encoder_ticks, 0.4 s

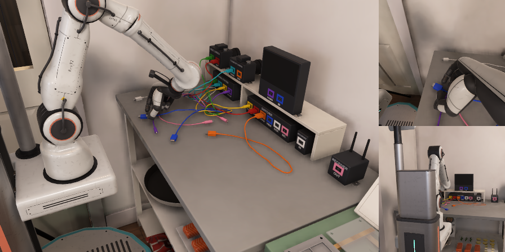R joints -3 14 122 24 82 -115, 390 186 874, -48 12 -87, 24 97 0, 14, tips 24 42 154, 25 91 156, 9 62 105, -14 57 93, -30 55 85. Torso joints 436. Base. Camera 55 -946 1504, 36 78 -51, 91 -42 -1
2017,2213,3432,2323,2979,745,14,24,42,154,25,91,156,9,62,105,-14,57,93,-30,55,85,436,0,0,2048

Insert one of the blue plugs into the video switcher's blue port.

2012,2225,3446,2344,2953,734,14,25,42,154,24,91,156,8,62,105,-14,57,93,-30,56,85,436,0,0,2048
